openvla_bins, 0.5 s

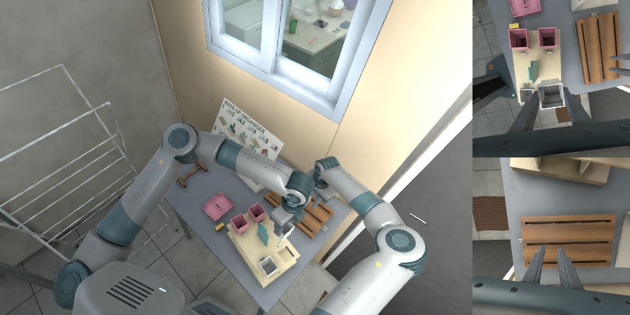R 322 194 1073, 2 61 79, -56 -65 52, 27. L 164 239 862, 1 62 79, 77 -51 39, 51. Base. Camera 1088, -2 -62 -79

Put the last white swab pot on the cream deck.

128 128 128 128 128 128 55 144 183 151 128 139 142 81 128 128 128
